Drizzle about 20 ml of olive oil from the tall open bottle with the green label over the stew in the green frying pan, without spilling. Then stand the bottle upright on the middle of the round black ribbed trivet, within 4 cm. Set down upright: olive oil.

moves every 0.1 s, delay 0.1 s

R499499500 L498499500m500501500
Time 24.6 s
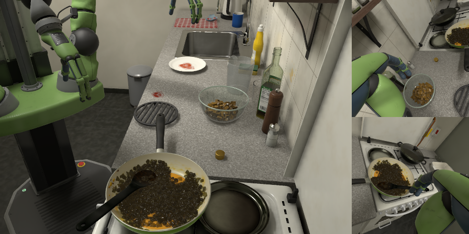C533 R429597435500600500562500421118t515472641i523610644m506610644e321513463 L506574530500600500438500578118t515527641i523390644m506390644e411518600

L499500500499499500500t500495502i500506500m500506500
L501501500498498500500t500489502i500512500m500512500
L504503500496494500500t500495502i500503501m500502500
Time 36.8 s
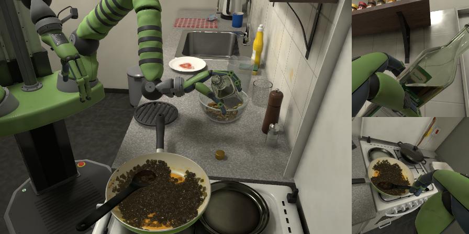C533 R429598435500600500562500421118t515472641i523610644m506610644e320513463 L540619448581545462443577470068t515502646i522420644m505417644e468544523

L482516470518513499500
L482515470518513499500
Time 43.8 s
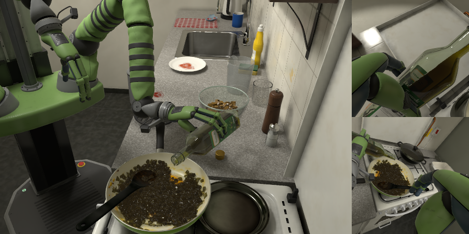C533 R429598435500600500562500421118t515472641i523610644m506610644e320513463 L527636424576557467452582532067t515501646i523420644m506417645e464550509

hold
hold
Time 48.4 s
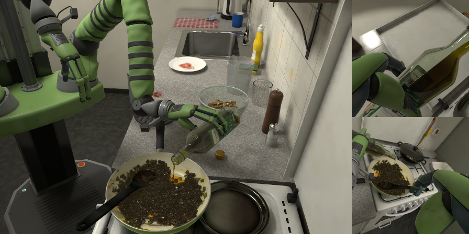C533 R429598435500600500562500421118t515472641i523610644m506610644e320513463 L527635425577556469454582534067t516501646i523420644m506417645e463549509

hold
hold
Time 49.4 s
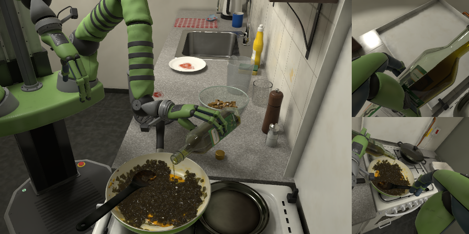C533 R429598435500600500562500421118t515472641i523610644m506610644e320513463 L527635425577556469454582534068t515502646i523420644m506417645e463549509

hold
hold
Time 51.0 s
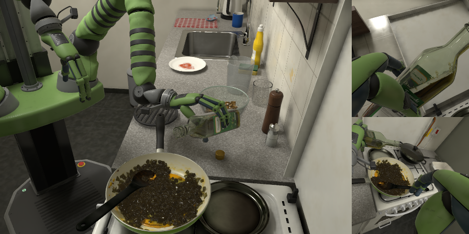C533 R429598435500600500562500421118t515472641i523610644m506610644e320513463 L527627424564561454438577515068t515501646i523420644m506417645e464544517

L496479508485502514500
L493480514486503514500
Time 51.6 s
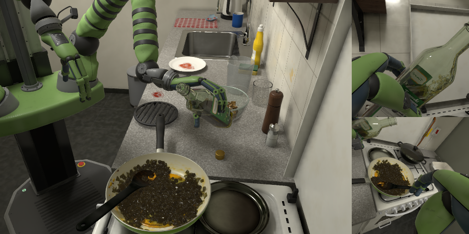C533 R429598435500600500562500421118t515472641i523610644m506610644e320513463 L521617432541561432417556501068t515501646i523420644m506417645e463533538

L483486534489509516500
L483487534489509516500t501468503i499520495m500511496
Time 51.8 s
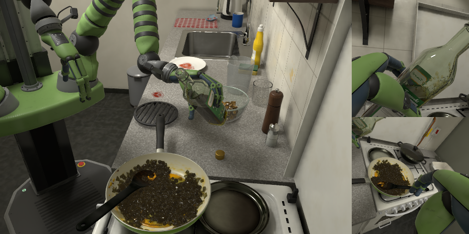C533 R429598435500600500562500421118t515472641i523610644m506610644e320513463 L518615438531559425412547501068t515501646i523420644m506417645e461530546

L483486534489509516500
L483486533489509516500
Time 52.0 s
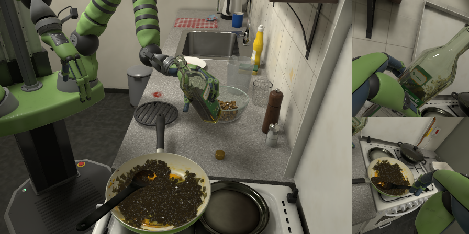C533 R429598435500600500562500421118t515472641i523610644m506610644e320513463 L514613443520556420408538503066t514499647i523420644m506417645e458527554

L483486532488509516500
L483487533488509516500
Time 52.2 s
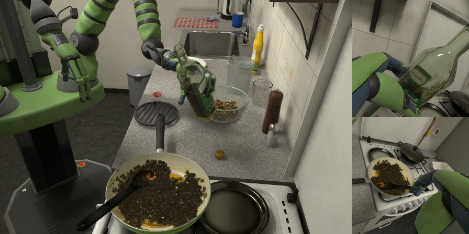C533 R429598435500600500562500421118t515472641i523610644m506610644e321513463 L511610449510552415404529506066t513499647i523419643m506416645e455525561

L483488533488509516500
L482490534490510516500
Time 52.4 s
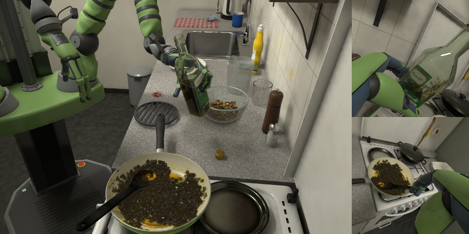C533 R429598435500600500562500421118t515472641i523610644m506610644e321513463 L508608455501545411402520509066t513498647i523419643m506416645e452523566

L480492535491511514500
L478497539493514511500
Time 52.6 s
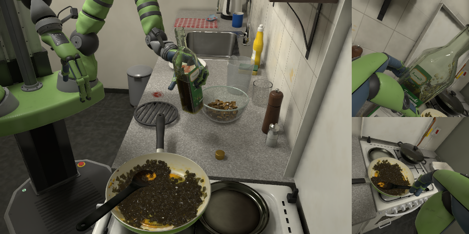C533 R429598435500600500562500421118t515472641i523610644m506610644e321513463 L504607460491539409402511515065t513498647i523419643m506416645e449522571

L474502543494516509500
L471508547496519507500
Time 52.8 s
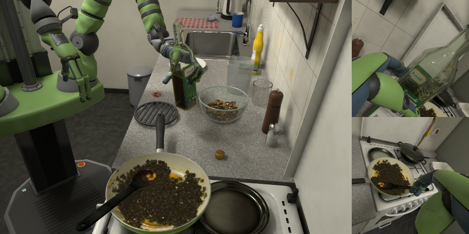C533 R429598435500600500562500421118t515472641i523610644m506610644e321513463 L499607468480535408403506524065t513498647i523419643m506416645e446521574

L468512548497521505500
L467514550498522503500
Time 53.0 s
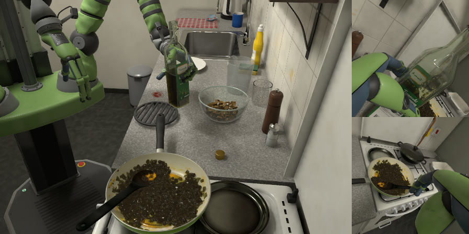C533 R429598435500600500562500421118t515472641i523610644m506610644e321513463 L493609477468532411406503535065t513498647i523419643m506416645e445520576

L466515549498522503500
L468517545498521503500
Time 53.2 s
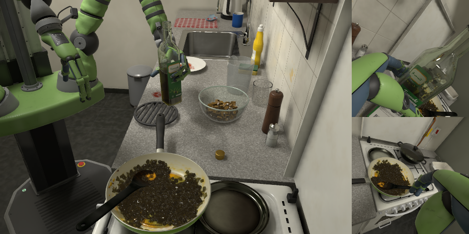C533 R429598435500600500562500421118t515472641i523610644m506610644e321513463 L486612486456530416412502547065t513498647i523419643m506416645e446521578

L472521540498518502500
L478526532499513501500
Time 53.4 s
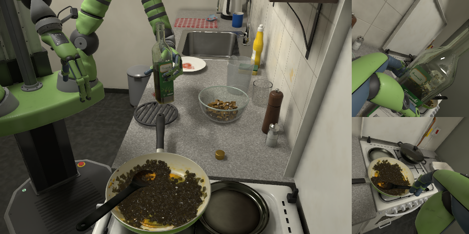C533 R429598435500600500562500421118t515472641i523610644m506610644e321513463 L481615493446528421418501557065t513498647i523419643m506416645e449523579

L483531525499508501500e528519509
L488532517
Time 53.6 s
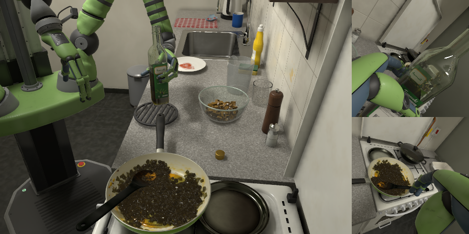C533 R429598435500600500562500421118t515472641i523610644m506610644e321513463 L477621499441528424421501561065t513498647i523419643m506416645e453526580

L491529512
L494521508500501499500
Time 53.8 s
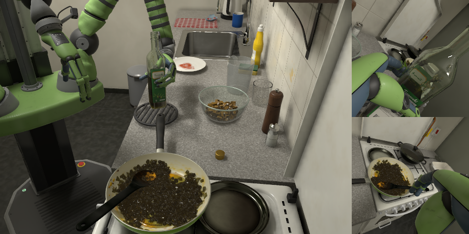C533 R429598435500600500562500421118t515472641i523610644m506610644e321513463 L476627501440527425422500562065t512498647i523419643m506416645e458529582

L495514505
L497506502
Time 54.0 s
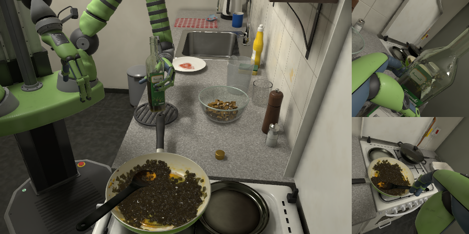C533 R429598435500600500562500421118t515472641i523610644m506610644e321513463 L475630502440527425422501563065t512498647i523419643m506416645e461532583

hold
hold
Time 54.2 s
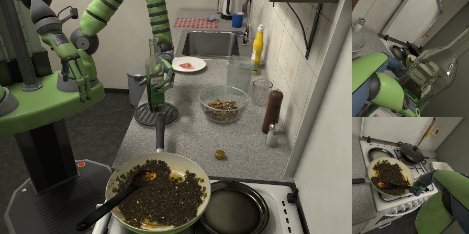C533 R429598435500600500562500421118t515472641i523610644m506610644e321513463 L475631502440527425422501563065t512498647i523419643m506416645e462532583

hold
hold
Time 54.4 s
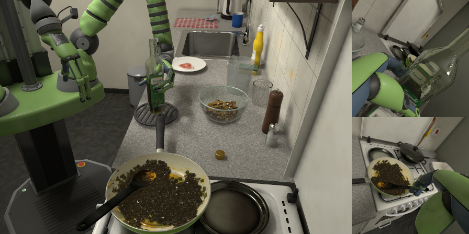C533 R429598435500600500562500421118t515472641i523610644m506610644e321513463 L475631502440527425422501563065t512498647i523419643m506416645e462532583

L499501501
L499504501
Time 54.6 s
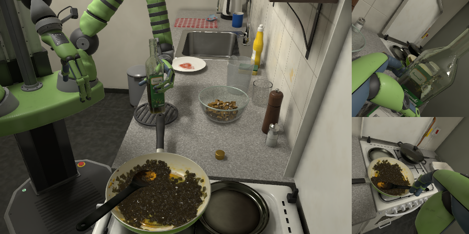C533 R429598435500600500562500421118t515472641i523610644m506610644e321513463 L475631502440527425422501563065t512498647i523419643m506416645e462532583

L499507501500500499500
L499507500
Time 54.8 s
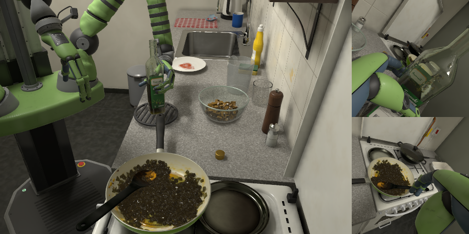C533 R429598435500600500562500421118t515472641i523610644m506610644e321513463 L475633502440527425422501563065t512498647i523419643m506416645e463533583

L498506500
L498503500
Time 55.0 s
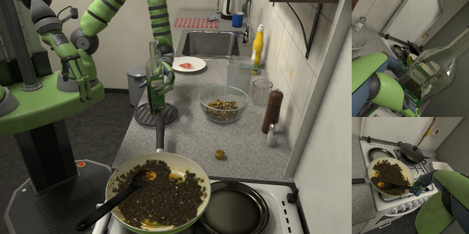C533 R429598435500600500562500421118t515472641i523610644m506610644e321513463 L475634502440527425422501563065t513498647i523419643m507416644e465535583

hold
hold
